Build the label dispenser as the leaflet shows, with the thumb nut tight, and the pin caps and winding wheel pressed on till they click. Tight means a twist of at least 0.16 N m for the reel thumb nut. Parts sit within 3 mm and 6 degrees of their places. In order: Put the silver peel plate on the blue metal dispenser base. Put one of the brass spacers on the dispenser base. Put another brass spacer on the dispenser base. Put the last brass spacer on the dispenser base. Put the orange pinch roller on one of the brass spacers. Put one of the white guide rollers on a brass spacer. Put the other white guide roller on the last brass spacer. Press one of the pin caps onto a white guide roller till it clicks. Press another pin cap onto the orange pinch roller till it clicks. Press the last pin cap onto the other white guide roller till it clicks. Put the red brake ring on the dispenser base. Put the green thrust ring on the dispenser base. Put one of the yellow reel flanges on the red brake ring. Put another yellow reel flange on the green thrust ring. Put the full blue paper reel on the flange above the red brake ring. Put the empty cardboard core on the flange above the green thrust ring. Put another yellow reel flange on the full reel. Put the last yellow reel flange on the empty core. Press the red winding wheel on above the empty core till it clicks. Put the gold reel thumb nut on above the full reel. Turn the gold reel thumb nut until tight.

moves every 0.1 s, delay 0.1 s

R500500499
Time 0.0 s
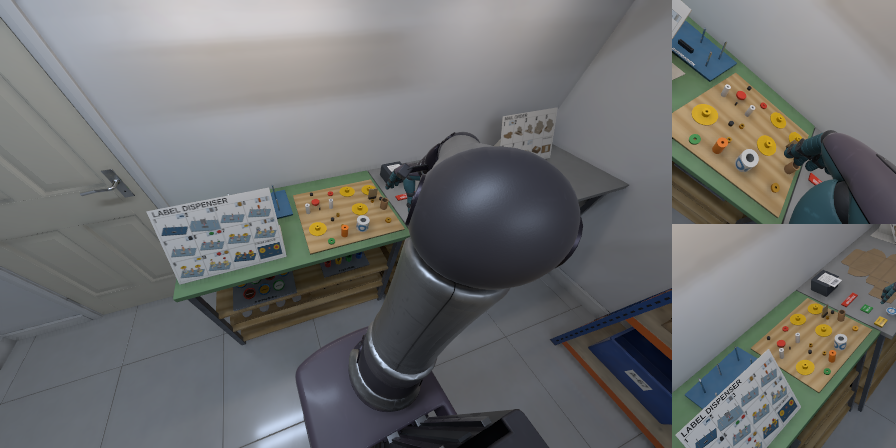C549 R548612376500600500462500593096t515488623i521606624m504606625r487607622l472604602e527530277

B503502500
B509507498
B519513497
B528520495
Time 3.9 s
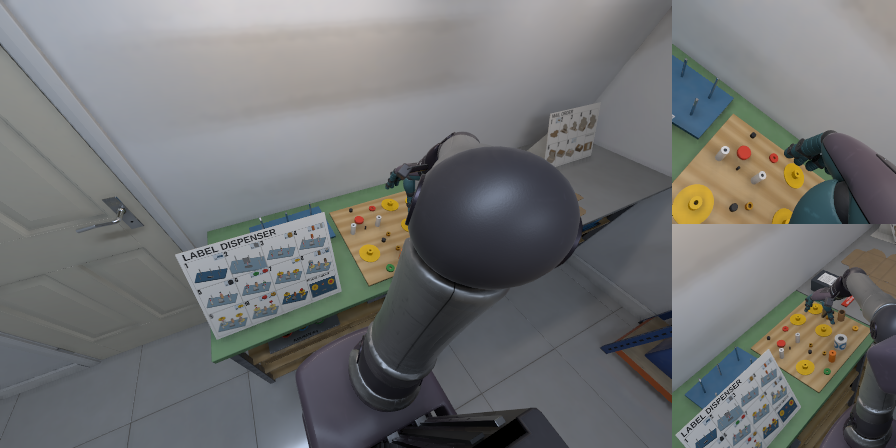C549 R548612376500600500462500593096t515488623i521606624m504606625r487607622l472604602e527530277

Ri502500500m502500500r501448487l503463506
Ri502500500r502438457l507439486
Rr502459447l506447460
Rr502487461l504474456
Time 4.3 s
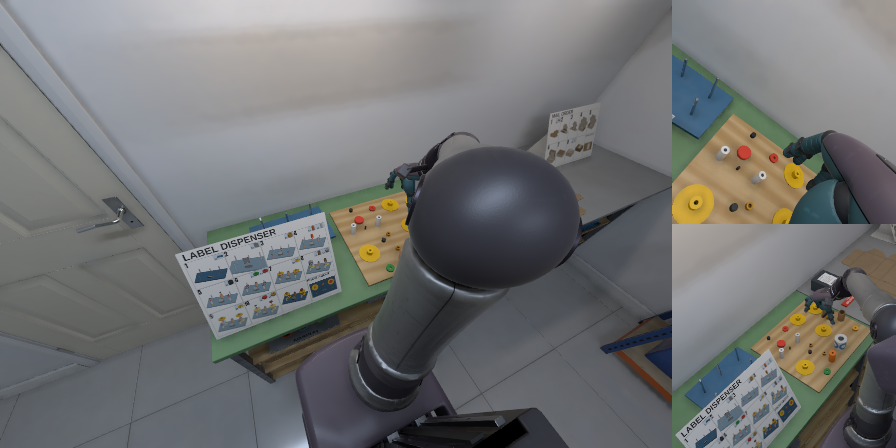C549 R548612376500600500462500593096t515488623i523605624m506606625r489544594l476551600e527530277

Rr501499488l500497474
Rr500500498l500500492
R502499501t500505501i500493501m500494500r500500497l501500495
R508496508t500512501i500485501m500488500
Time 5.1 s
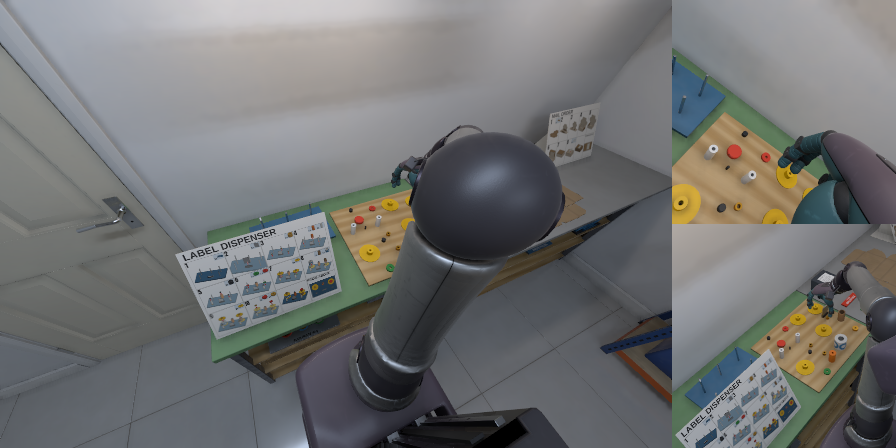C548 R554612384500600500462500593070t515504624i524588626m506590625r490540566l479539560e529531283

R538532544t500513500i500489500m500488500
R537534543t500511500i500488500m501488500
R536535542t500510500i500487500m501488500
R535536541t500509500i500487500m500488500
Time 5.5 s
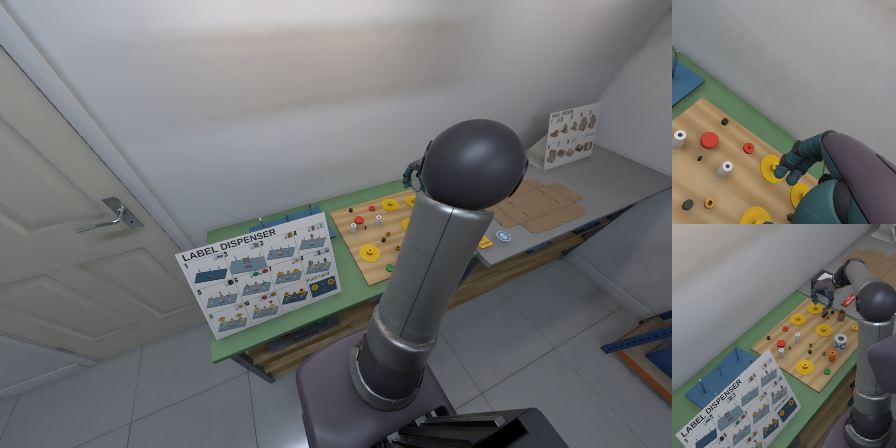C549 R567624399500600499462501593040t515519624i524573626m506575625r490540566l479539560e538537303

R535537540t500509500i500494500m500488500
R535537540t500510500i500494500m500495500
R535537540t500504500m500496500
R535536541t500504500m500498500
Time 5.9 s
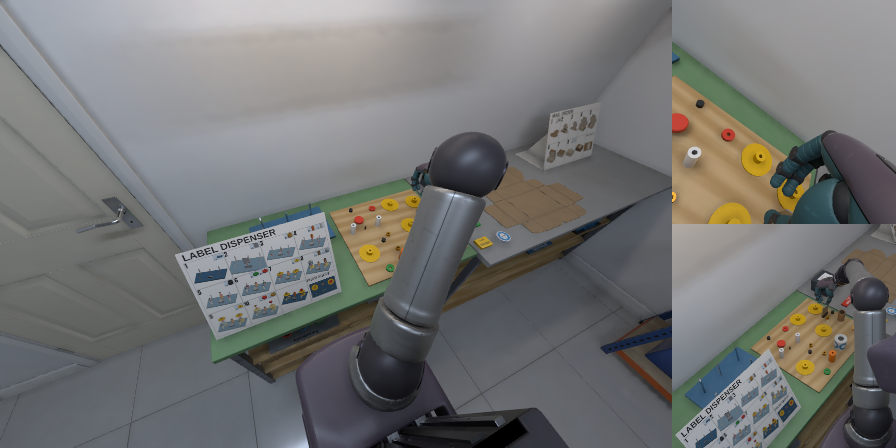C549 R579637414500600499462501593018t515530625i524562626m507563626r490540566l479539560e548549320

R535536541t500502499i499498499m500496499
R535535541t500507498i499496498m500495498r500500498l500501498
R534533540t500501500i500501500m499500500r499500500l500501500
R529528534m500502501r500500501
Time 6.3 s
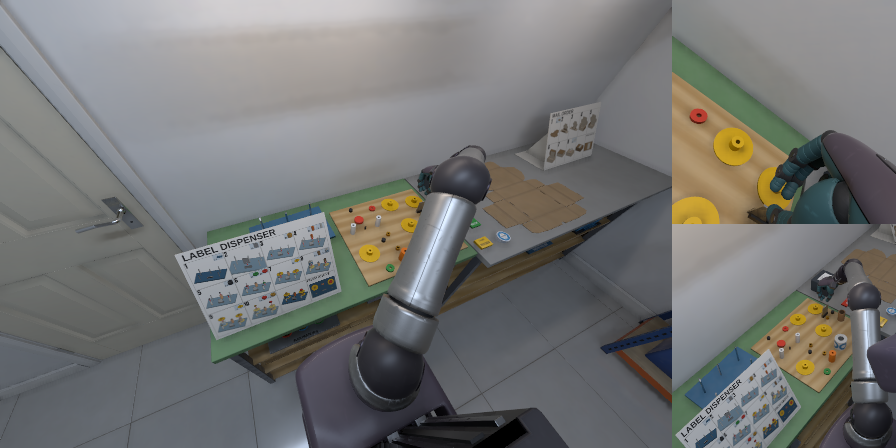C549 R592650429500600499462501593009t515535623i523558624m506558624r490540565l479539559e558567334

R521522525r500500501l500500501
R512513514
hold
hold
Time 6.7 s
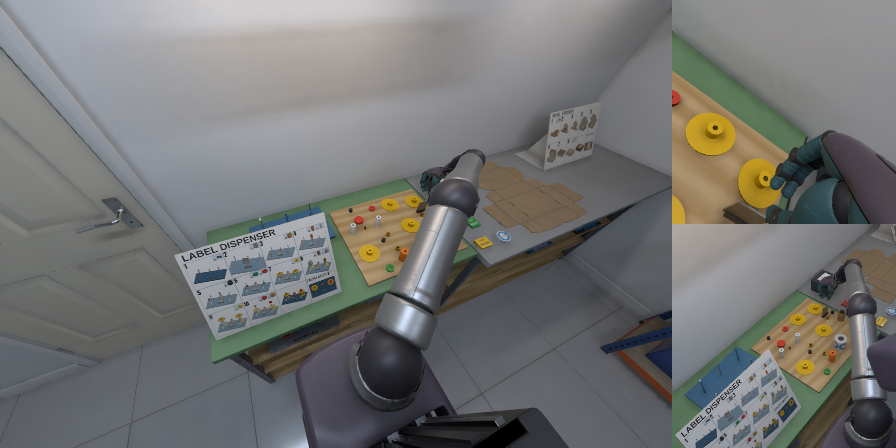C549 R599657437500600499462500593013t515533624i524561626m506561625r490540566l479539560e565585341

hold
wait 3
R499498498
R499497497
hold
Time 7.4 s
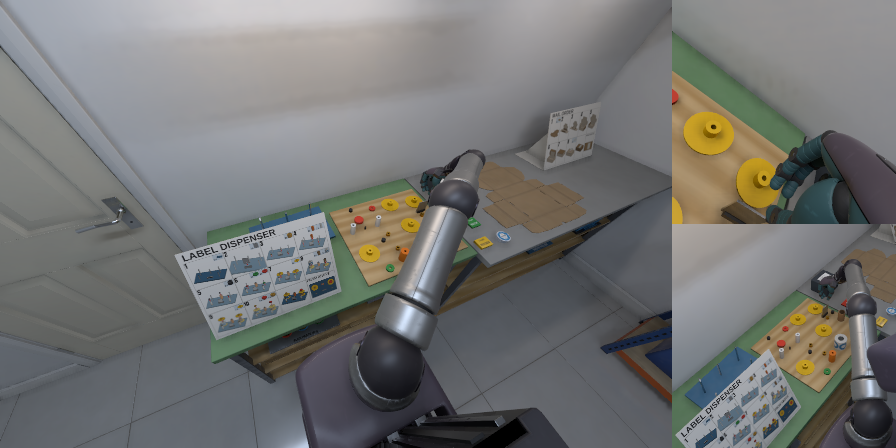C549 R599657437500600500462500593013t515533624i524561626m506561626r490540566l479539560e565586342

hold
hold
R499510498
R499521498
R499532498
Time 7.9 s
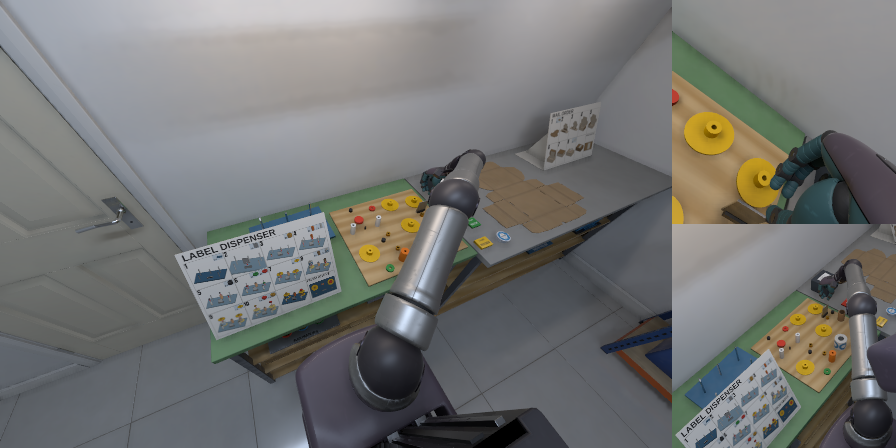C549 R599658437500600500462500593013t515533624i524561626m506561626r490540566l479539560e565585341

R499534498
R499530498
R499521498
R499512499
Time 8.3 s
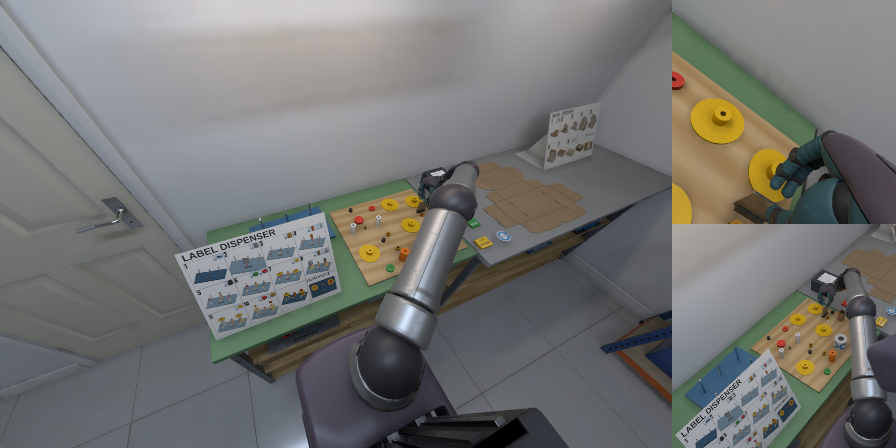C549 R599669437500600500462500593013t515533624i524561626m506561626r490540566l479539560e566590342

hold
hold
Rt500505500i500494500m500494500
hold
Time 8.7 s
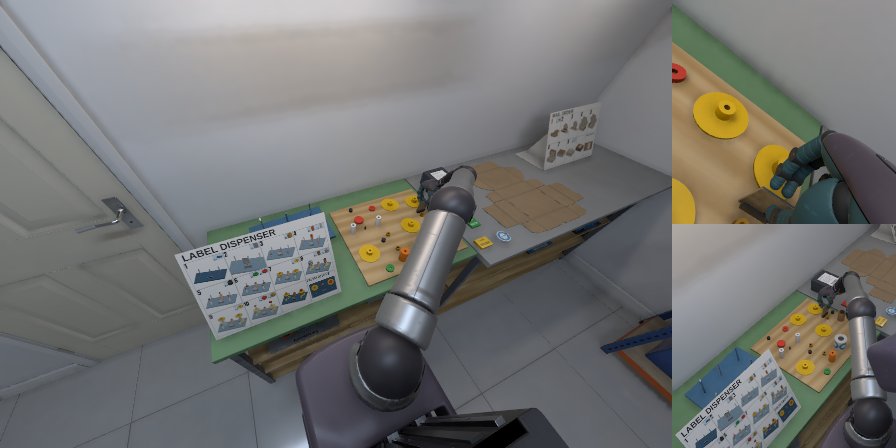C549 R599673437500600500462500593013t515533624i524561626m506561626r490540566l479539560e567592343

Rt500505500i500494500m500494500
Rt500505500i500494500m500494500
Rt500504500i500495500
Rt500502499i500498499m500498499
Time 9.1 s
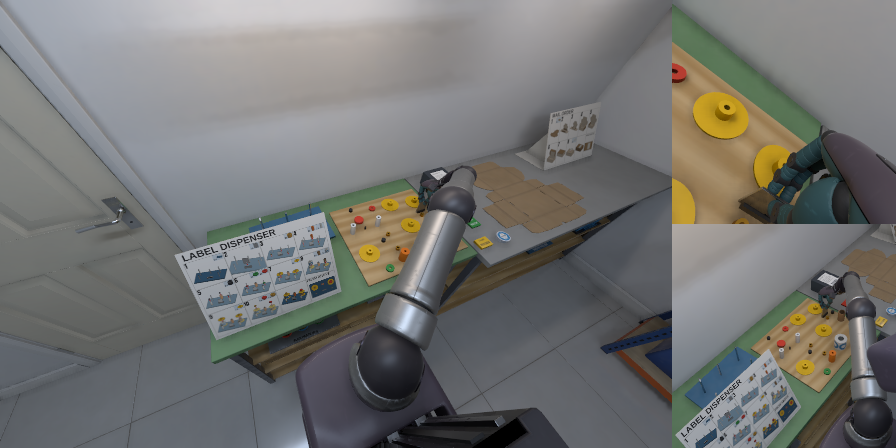C549 R599673437500600500462500593001t515538625i524554626m507554626r490540566l479539560e567592343

R500497498t501508497i499497498m499497497r500500499l500500499
R500485498t501514494i498495497m499495496r500500497l500500497
R498472498t501515494i498494497m499494496l501500497
R487465495i498493497m500493497r500500497
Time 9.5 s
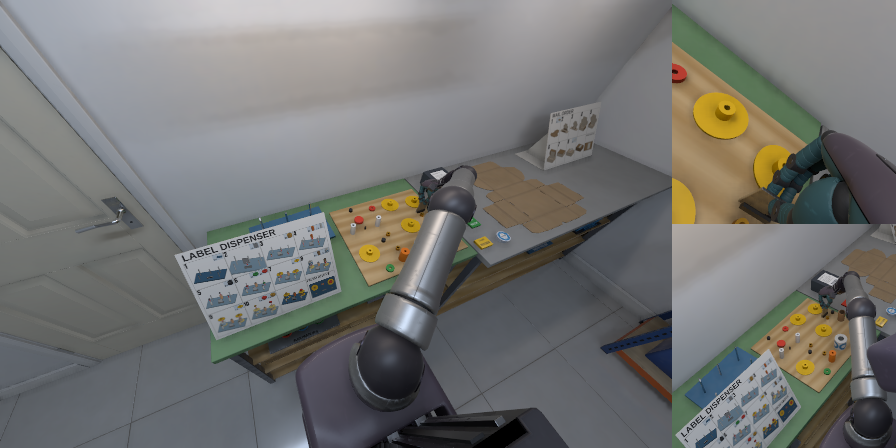C549 R599671437500600500462500593000t515539624i524553625m506553625r490540565l478539559e567591343

R473468491500499500500r500500497l501501498
R456475487499499501500t502512496l501500498e472455491
R445480483r500500497l500500498
R438484481r500500497l500500498
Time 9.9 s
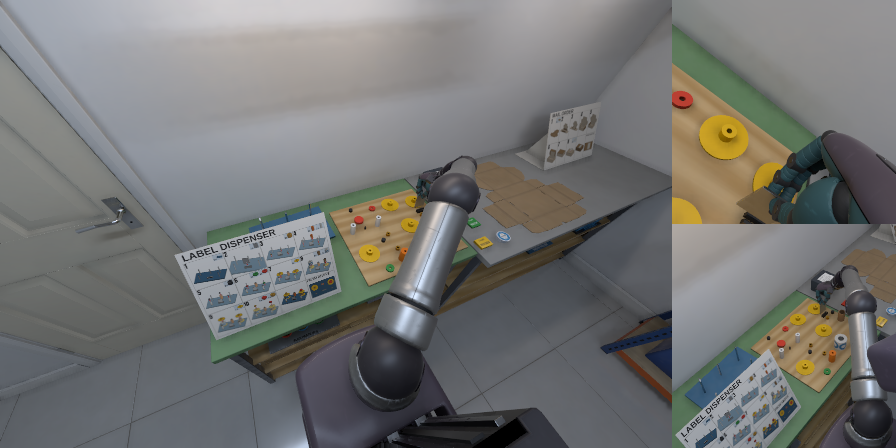C549 R591661435500600500462500592000t515540624i523553625m507553625r490540561l479540556e561579340

R436486480499499500500
R436487480r500501498l500501498
R435488481498499501500
R435488481
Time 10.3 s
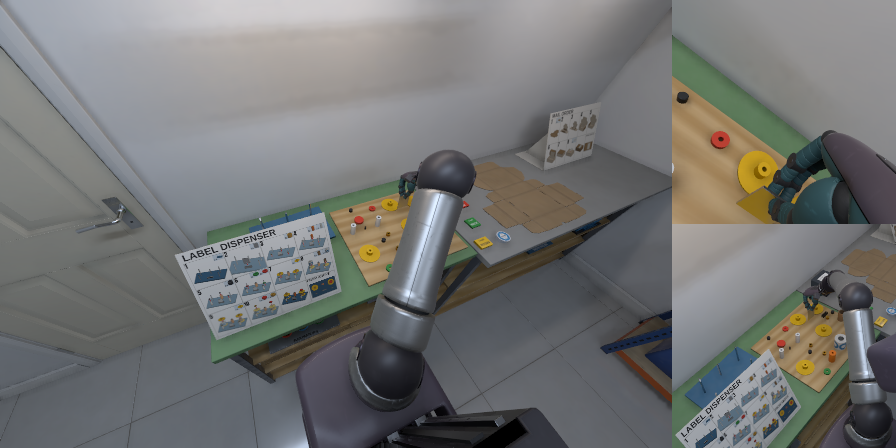C549 R569656428499600499461501592000t515540624i523553625m507553625r490540558l479540553e550563334

R435489480t501513495r500501499l500501498
R436489480
R436489480499499501500e467479483
R435489481r499501499
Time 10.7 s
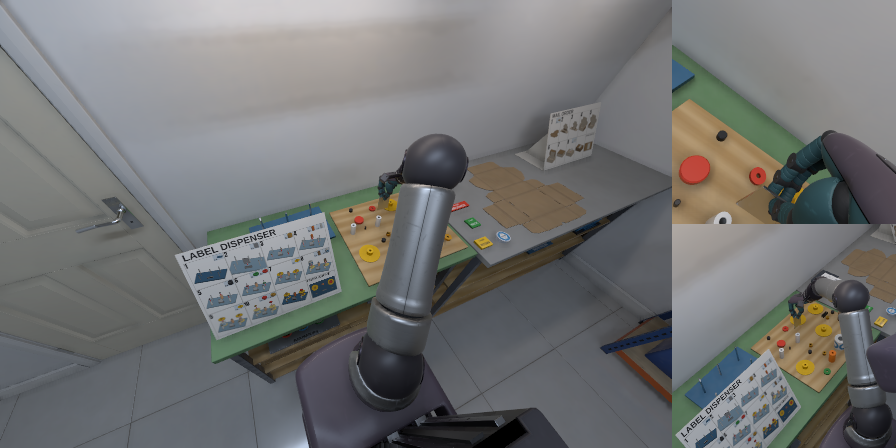C549 R547653422499600498461502592000t515540624i523553625m507553625r490541557l478542551e539553328

R435490481498499501500
R436491480
R436491480
R435492480499499501500
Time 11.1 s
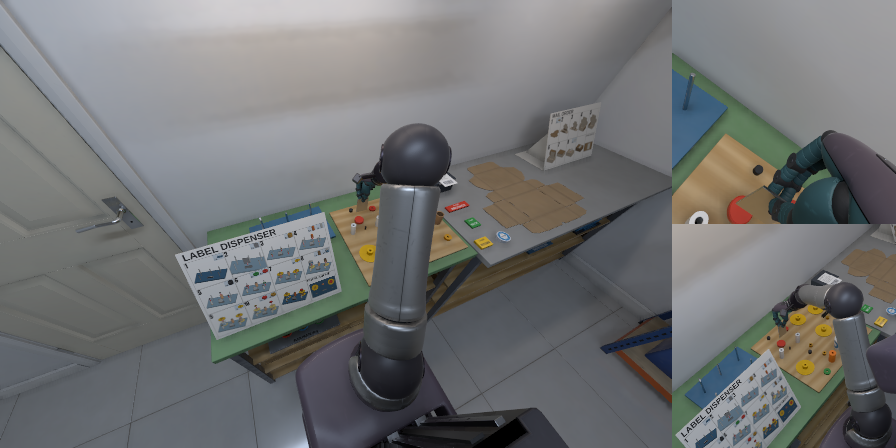C549 R524649415498600496460503592000t515540624i523553625m507553625r490542556l478542551e528547322

R435493481
R436494481498499501500
R436495481
R436497480
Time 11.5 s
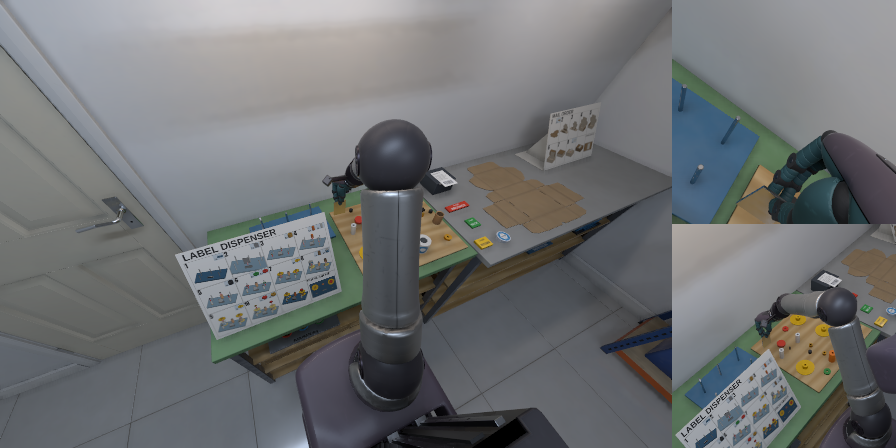C549 R501647409497600495459503591000t515540624i523553625m507553625r490542556l478542551e519543316

R435500480
R436504481499499501500
R437509482
R442520483e465510499
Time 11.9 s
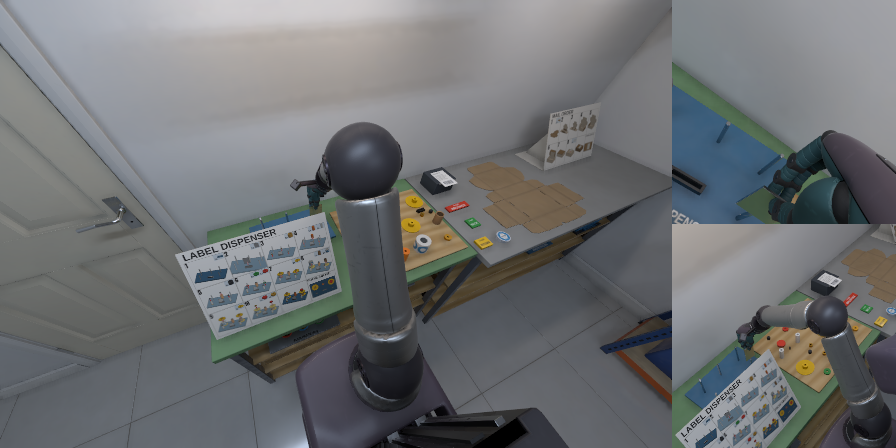C549 R478647402496600494459504591000t515540624i523553625m507553625r490542556l478542551e508542312

R450529485
R465535488
R481533493
R493522496
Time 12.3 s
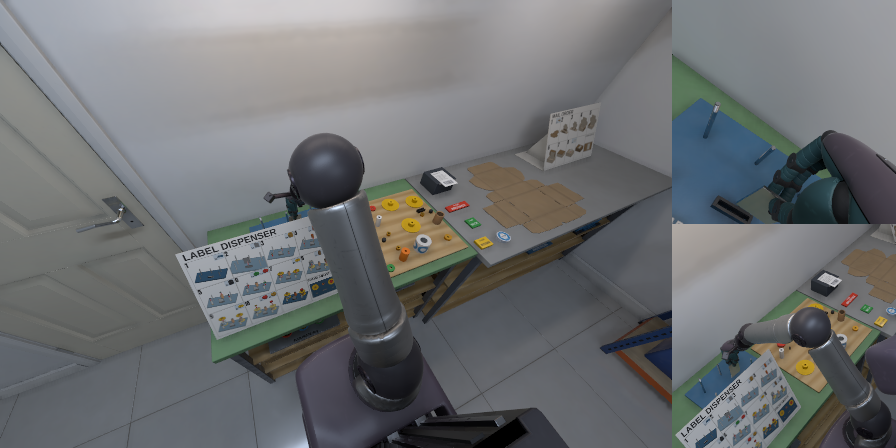C549 R460656397496600493458505591000t515540624i523553625m507553625r490542556l478542551e497546313

R499510499499500501500
R501502499
hold
Ri499494498m499493496r500501499
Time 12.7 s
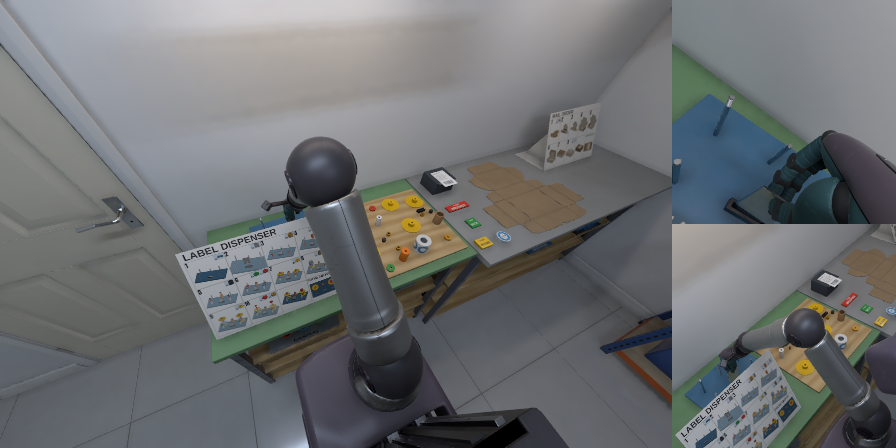C549 R457662396496600492458505591000t515540624i523553625m507553625r490542556l478542551e496548316

hold
hold
R502499500
R503499501
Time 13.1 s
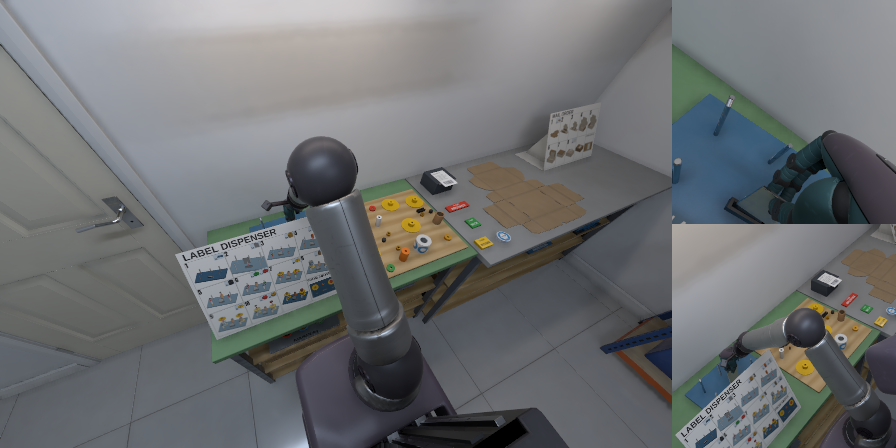C549 R457662396496600492458506591000t515540624i524553626m507553625r490543556l478542551e496548316

hold
hold
R501499499
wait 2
R498505500501499500500
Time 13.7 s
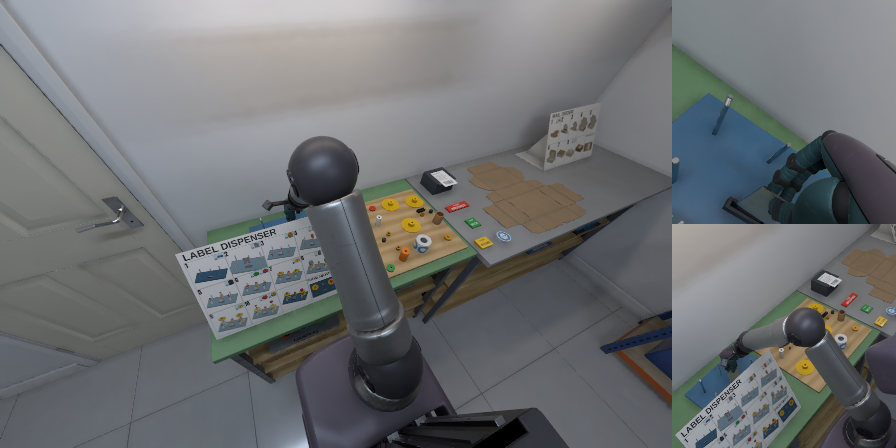C549 R458662396496600492458506591000t515540624i524553626m507553625r490543556l478542551e497548316

R496512501501497499500
R497515501
R500512500
R503507500
